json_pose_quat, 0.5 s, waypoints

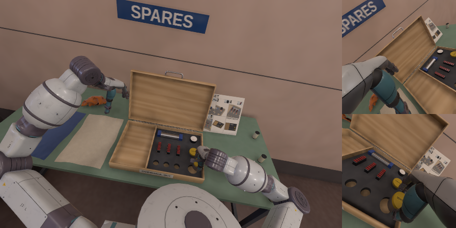R 596 -109 105, -1 0 -100, 100 1 -1, 51, tips 22 20 153, 30 91 155, 6 91 155. L 680 378 381, 1 0 -100, -94 33 -1, 119, tips 21 14 152, 30 -130 154, 6 -130 154. Base. Camera 62 102 928, 74 0 -67, 11 -98 13
{"right": {"position": [0.596, -0.109, 0.105], "rotation": [0.003, -0.703, -0.711, 0.002], "gripper": 0.051, "thumb": [0.022, 0.020, 0.153], "index": [0.030, 0.091, 0.155], "middle": [0.006, 0.091, 0.155]}, "left": {"position": [0.680, 0.378, 0.381], "rotation": [0.002, -0.577, 0.817, -0.003], "gripper": 0.119, "thumb": [0.021, 0.014, 0.152], "index": [0.030, -0.130, 0.154], "middle": [0.006, -0.130, 0.154]}, "base": [0.000, 0.000, 0.000]}

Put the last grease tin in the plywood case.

{"right": {"position": [0.595, -0.092, 0.088], "rotation": [0.002, -0.703, -0.711, -0.002], "gripper": 0.036, "thumb": [0.023, 0.032, 0.151], "index": [0.030, 0.084, 0.154], "middle": [0.006, 0.085, 0.153]}, "left": {"position": [0.680, 0.378, 0.382], "thumb": [0.022, 0.014, 0.152]}}
